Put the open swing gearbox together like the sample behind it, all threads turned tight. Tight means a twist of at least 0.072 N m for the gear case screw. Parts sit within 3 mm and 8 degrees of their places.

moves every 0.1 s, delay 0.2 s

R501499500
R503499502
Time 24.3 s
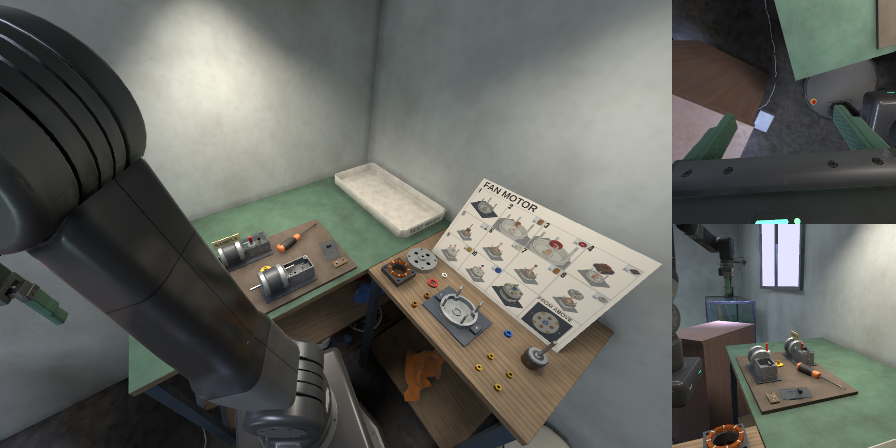C540 R372599298500600500593500537110e458510285

R507500506
R517500516500499500500
R528499527500498500500
R537499537500497500500
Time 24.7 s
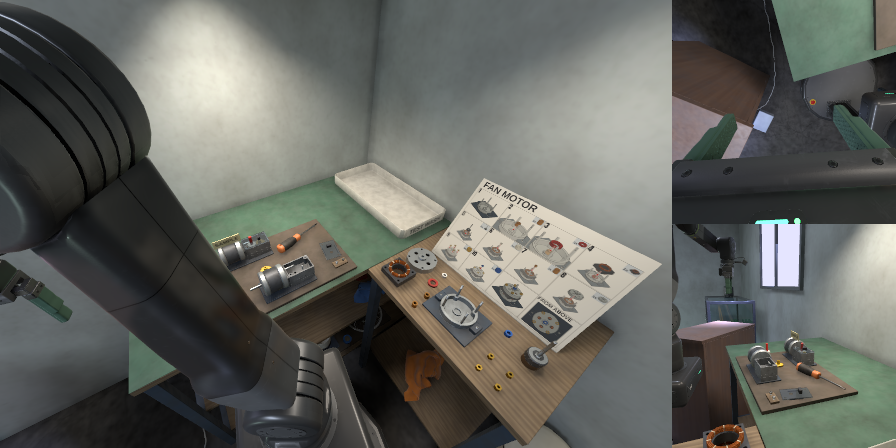C540 R373599300500600500593500537110e459510285

R542499542500497500500
R544500544500497500500
R545500545500497500500
R546499545501497500500
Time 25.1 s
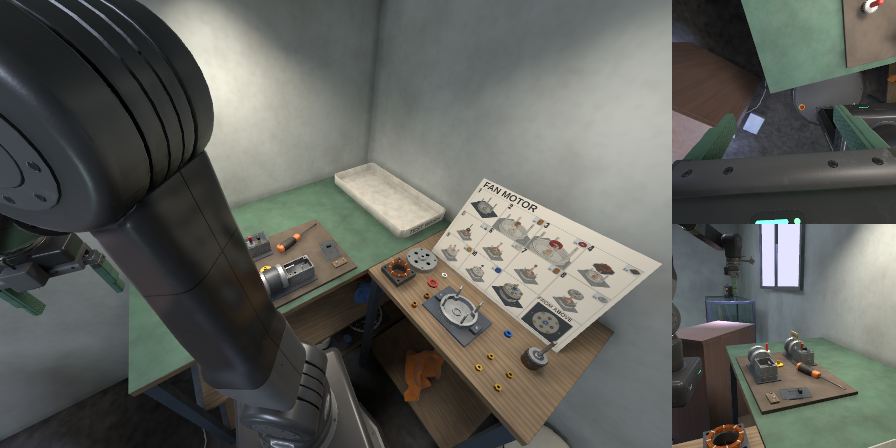C540 R388599315500600500591500541110e469508287

R546499545501497500500
R545500545
R545500546500497499500
R545499546501497499500
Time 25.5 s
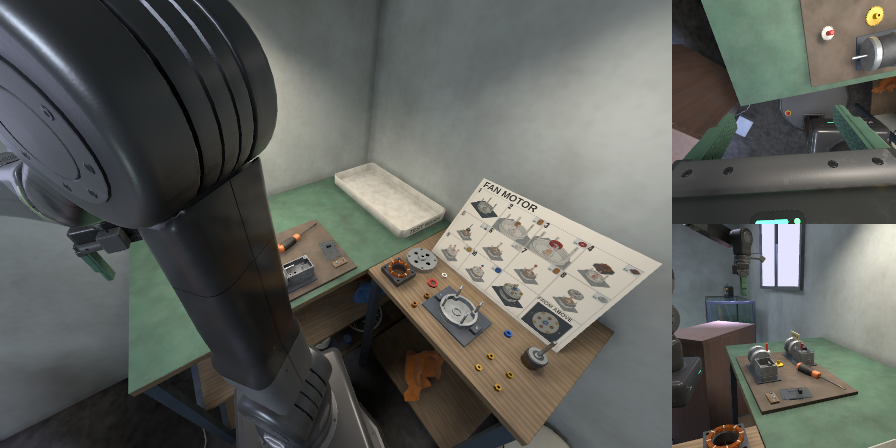C540 R407599335499600500590501545110e478507287

R545499546501497499500
R545500545501497499500
R545500546500497499500
R545502546501497500500
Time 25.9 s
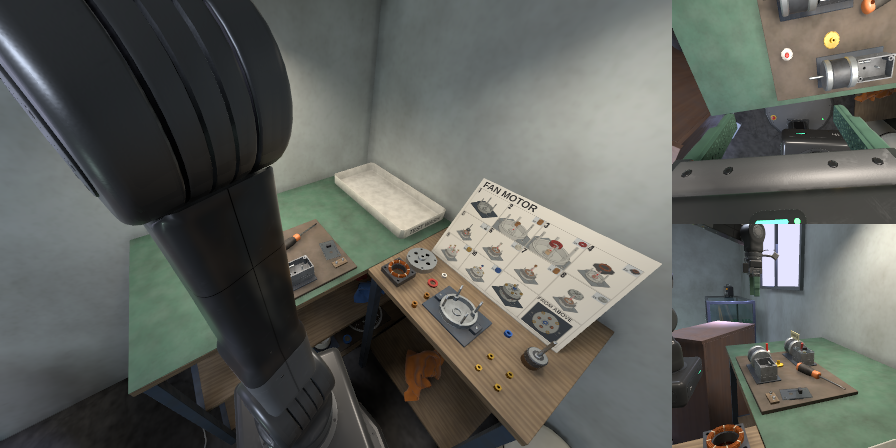C540 R425598354500600500588501548110e480507287

R545505546501497500500
R543513543501497499500
R539524540500497499500
R530525531
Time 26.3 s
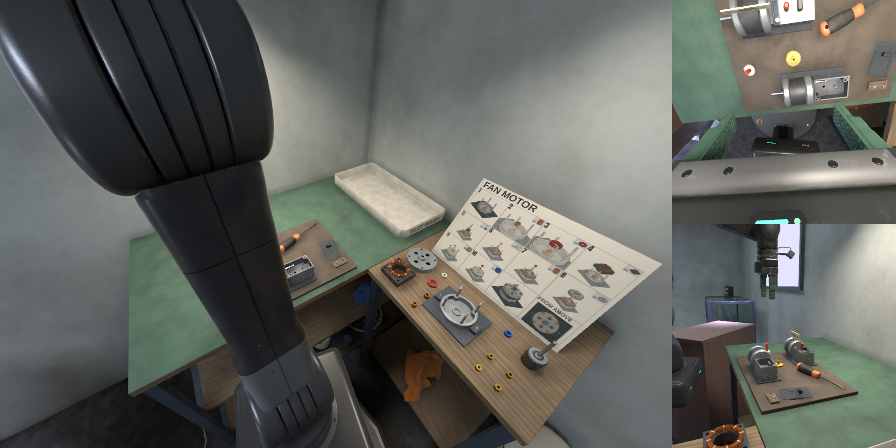C540 R443600373499600500585501552110e477508293

R518519519501499499500
R508510508
hold
hold
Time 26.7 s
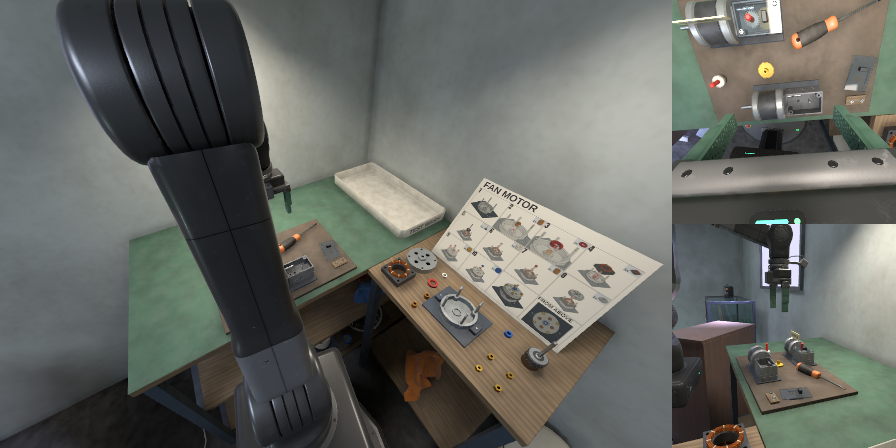C540 R454609384500600499584501554110e474509303

hold
hold
R495500498500500500460
R488501497500500500460
R477508494500500500460
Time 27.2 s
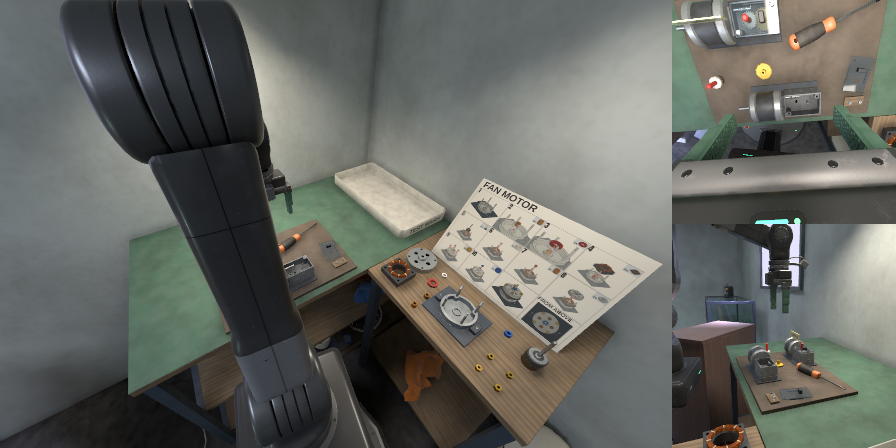C540 R454610385500600500584500554110e474509304

R470517493
R475531494
R486542496500500501460
R495548498500500501460
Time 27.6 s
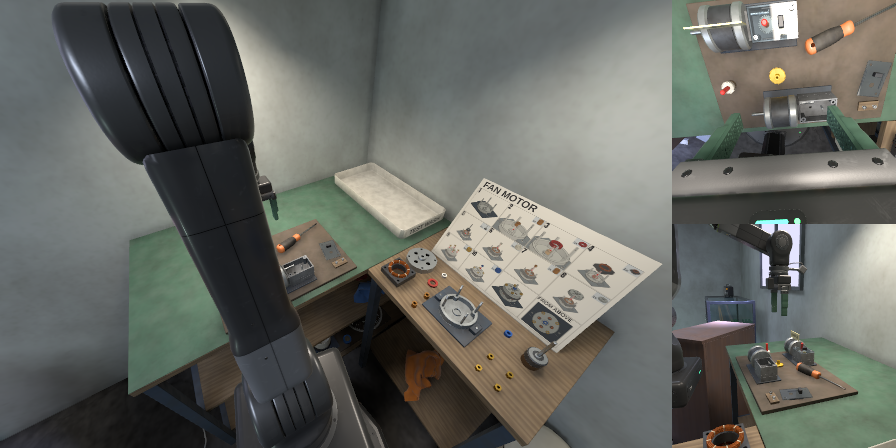C540 R444615382500600500584500554085e471510306

R500549499500500501470
R501549499
R501548499
R500545499
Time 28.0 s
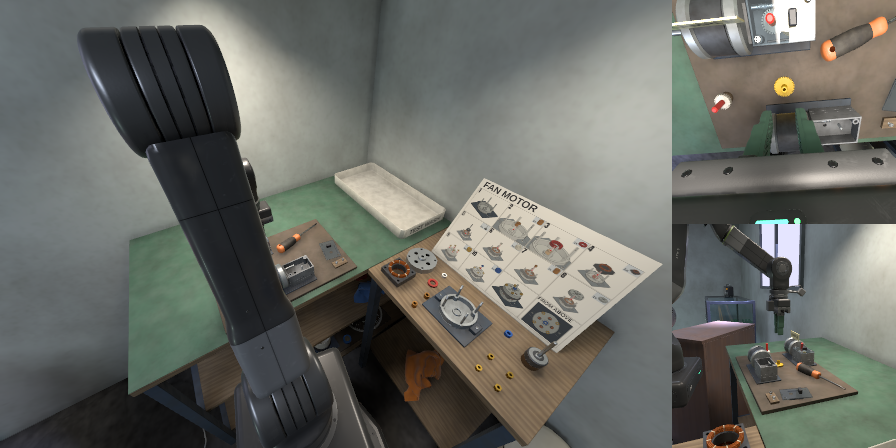C540 R442635382500600500584501554025e464513315

R500539499
R501526499
R501514499
hold
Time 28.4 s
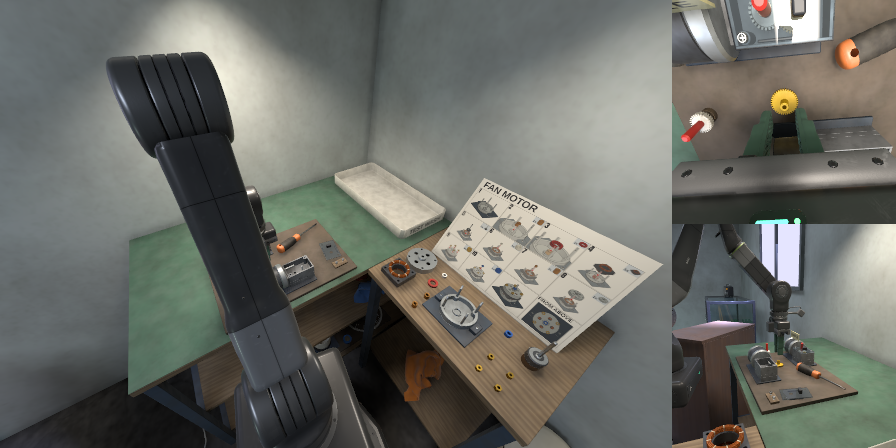C540 R442654381500600499584501554025e457520327

hold
hold
hold
hold
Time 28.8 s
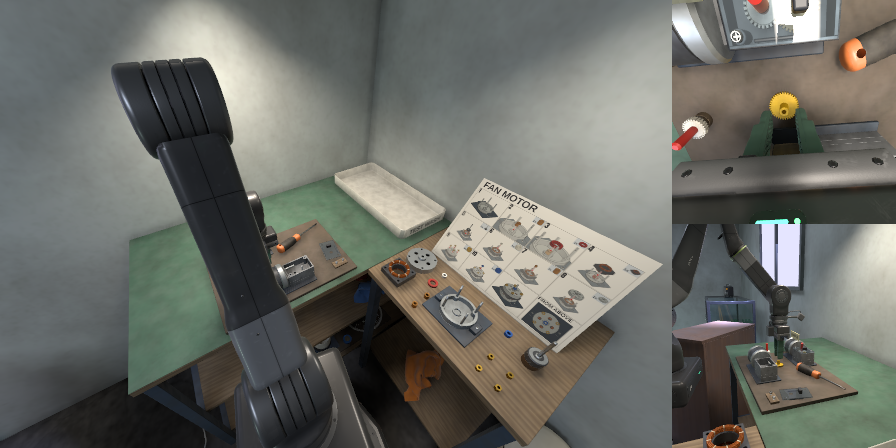C540 R442656381499600500584501554025e455521330

hold
R501499499
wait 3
R500505499
R500511499
R500515499500500499500
R501514499
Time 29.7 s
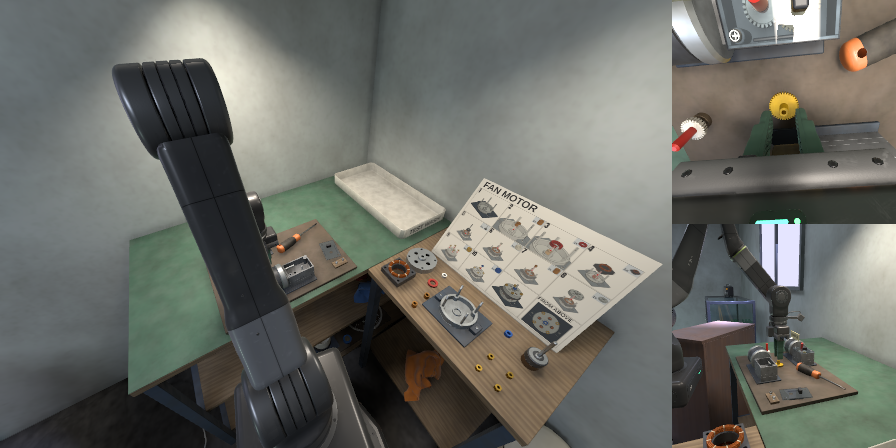C540 R442657381499600500584501554025e455521330

R501508499
hold
hold
R500499499501500500483
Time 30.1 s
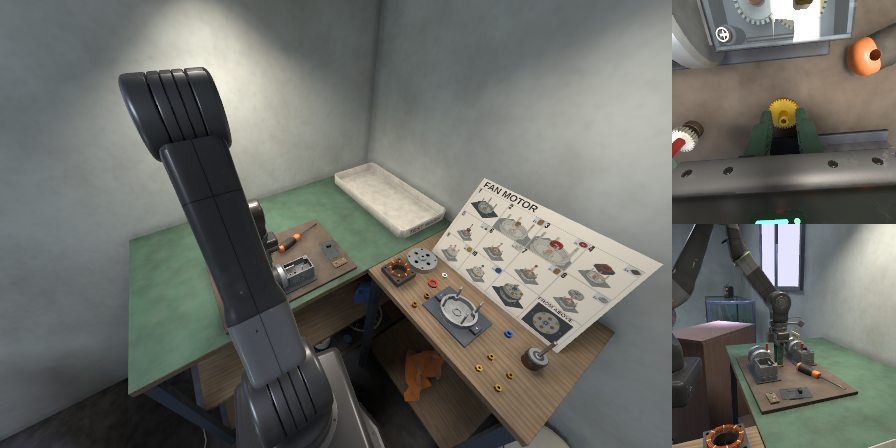C540 R442662381500600500584500554025e452524334

hold
hold
hold
hold
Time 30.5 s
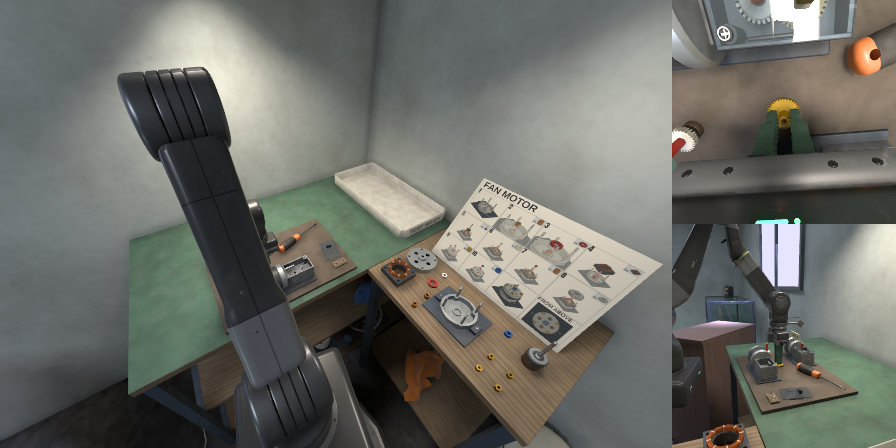C540 R442662381500600500584499554011e452524334

hold
R501497499500500500497
R501491499
R500479499
R500467500
R501458499
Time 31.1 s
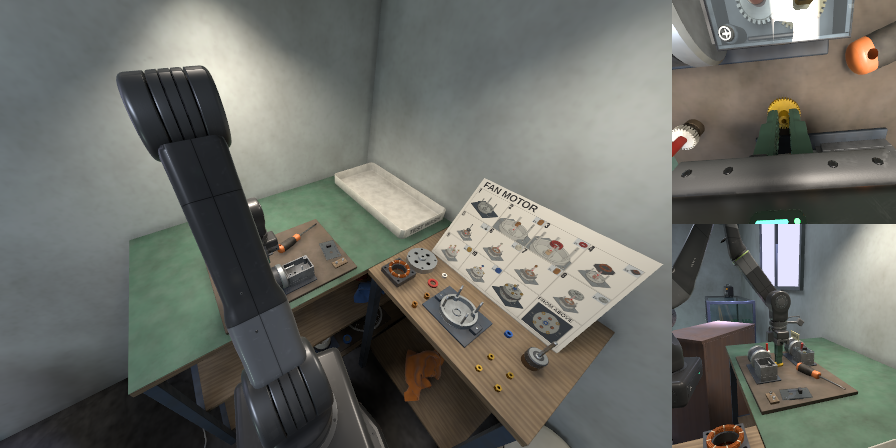C540 R442660381501600500584499554011e453523333

R503457499
R511464498
R523475497
R539487495
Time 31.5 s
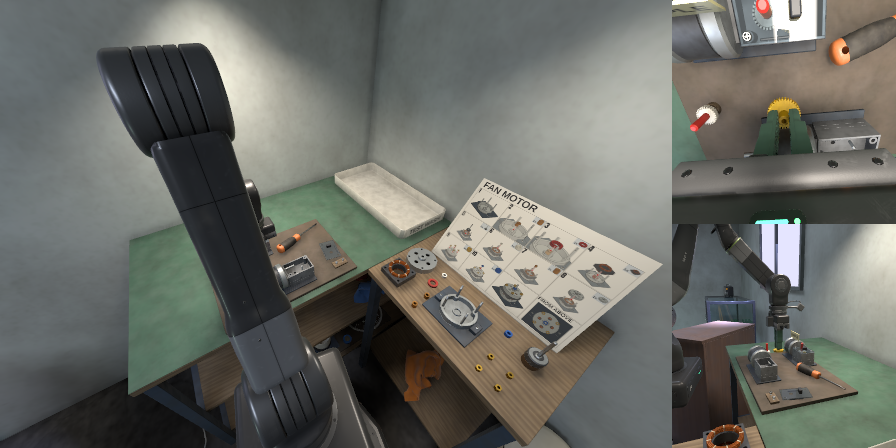C540 R442644381500600501584499554011e460517322

R550496494
R554502494
R550507494500500500500
R536516496
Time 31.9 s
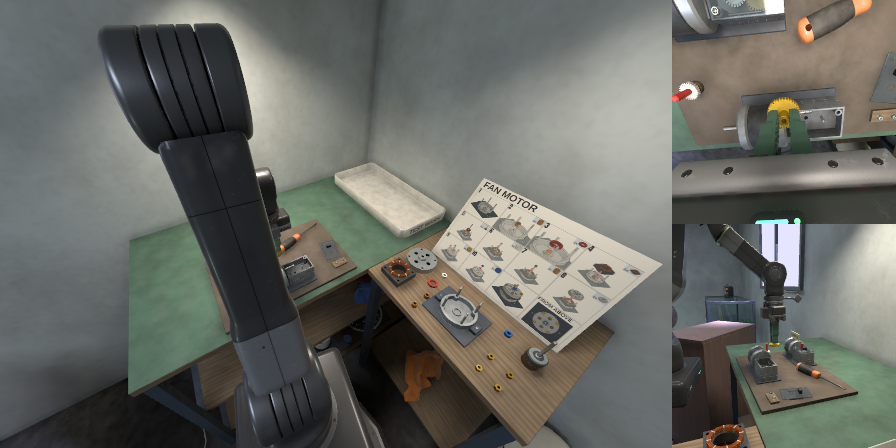C540 R457638380500600500584500554011e468513316

R521524498
R509522498
R503514499
R500506499
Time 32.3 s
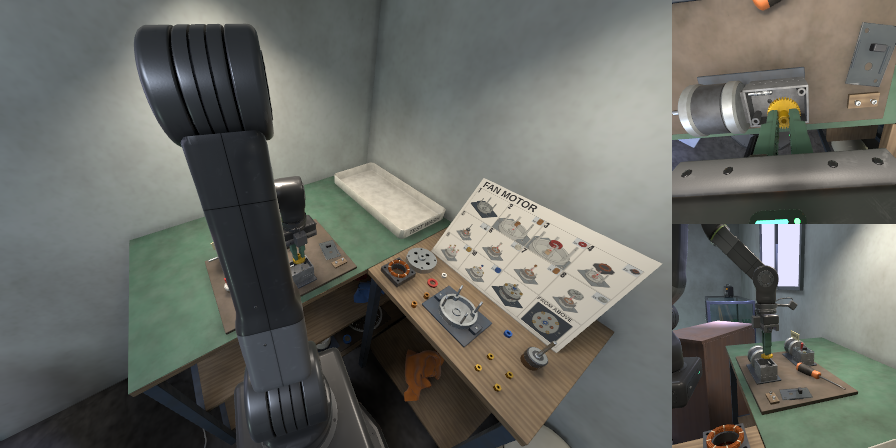C540 R473644379500600500584500554011e473514320

hold
hold
hold
R500501499
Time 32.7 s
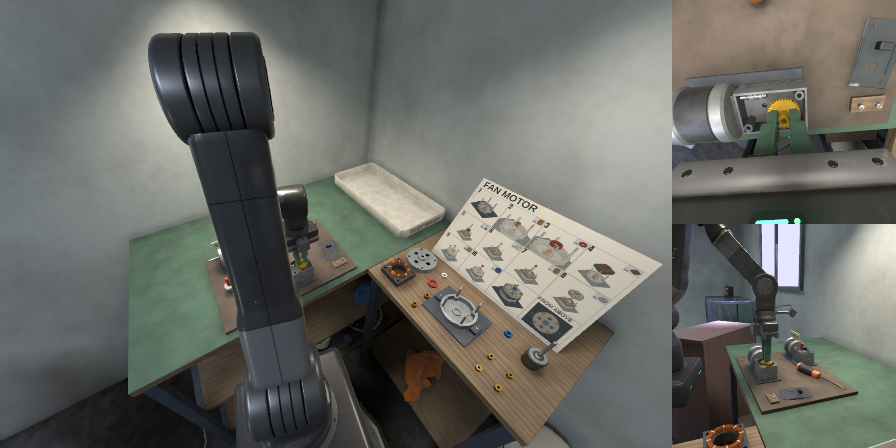C540 R473648379500600500584500554011e472515323

R500503500
R500504500
R500504500
R500504499
R500505499
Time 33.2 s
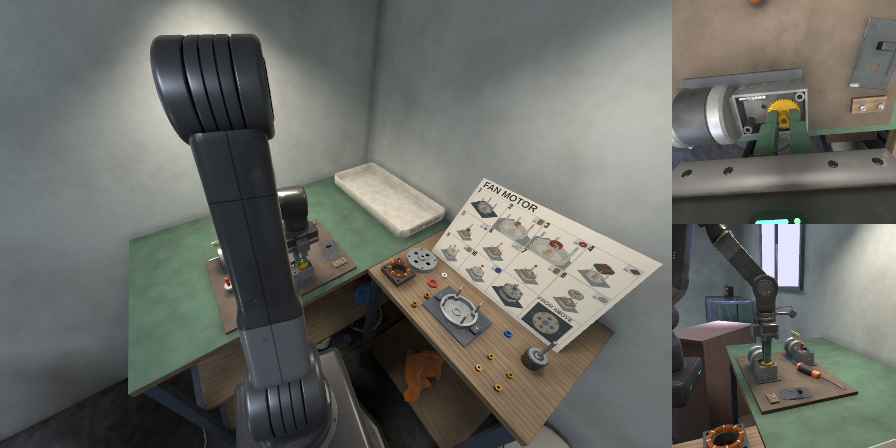C540 R473649379500600500584500554011e472515324

R500505499
R500505499
R500504499
R500504500
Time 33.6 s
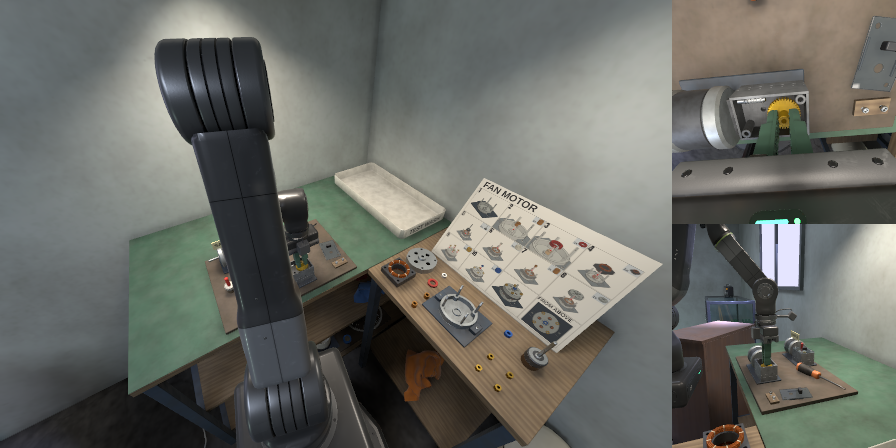C540 R473651379500600500584500554011e471516326

R500505500
R500505500
R500503499
R500501499
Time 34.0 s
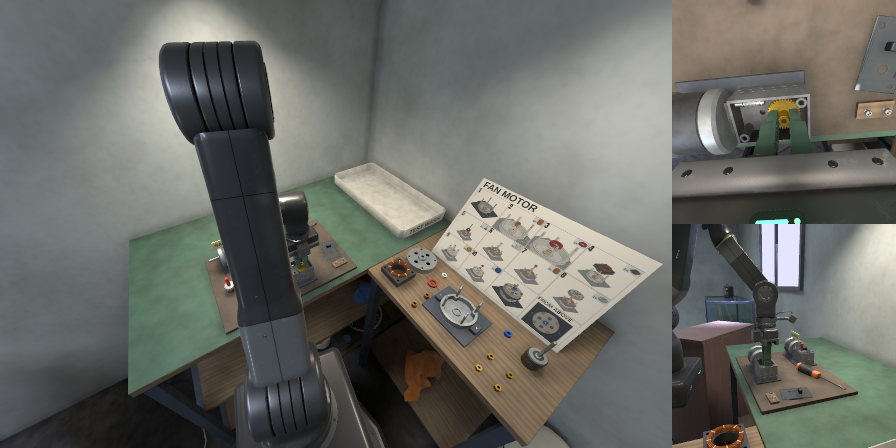C540 R473653379500600500584500554011e471517328

hold
hold
R500500499500500500508
hold
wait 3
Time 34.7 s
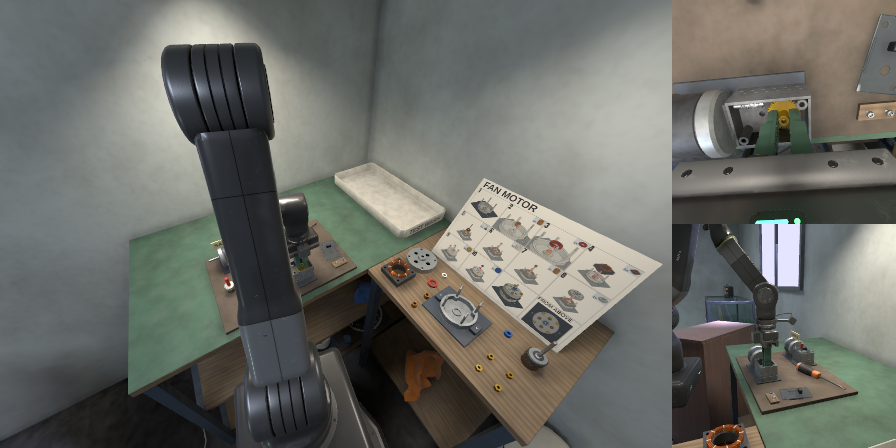C540 R473654379500600500584500554011e470517329

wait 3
R500495499
R500489499
R499478499
R496470499500500500505
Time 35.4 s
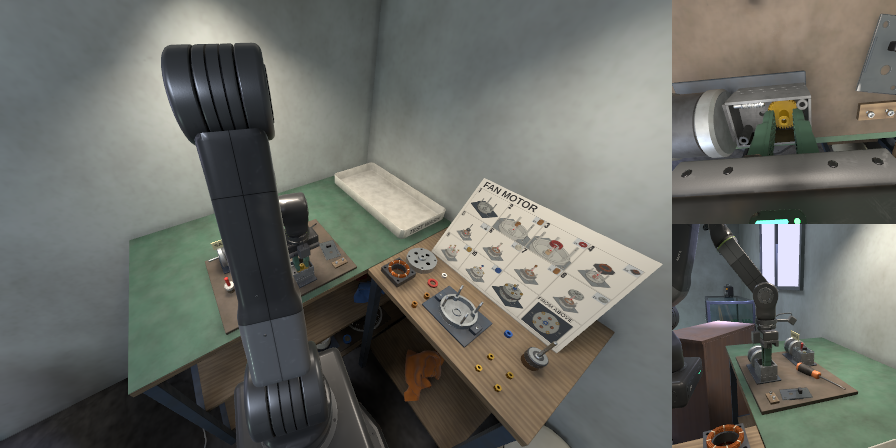C540 R473654379500600500584500554019e470517328

R486471495
R474479491
R458489488
R447496486
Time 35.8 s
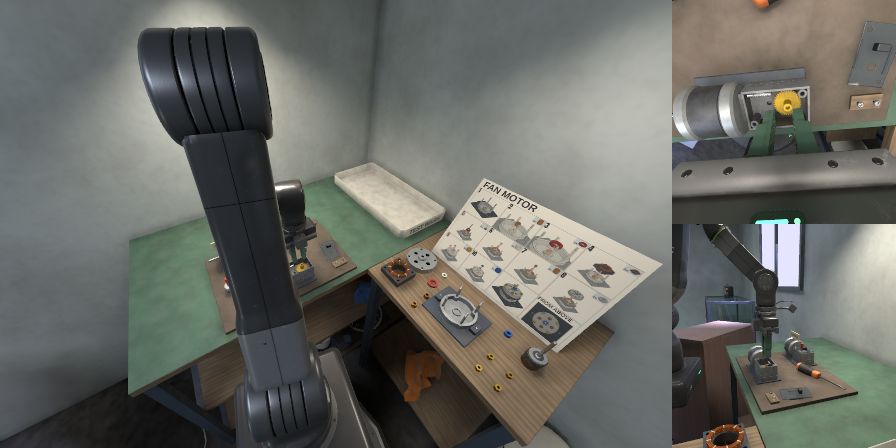C540 R471643378500600500584500554019e472513319

R441500484
R440500483
R441500483
R442501484
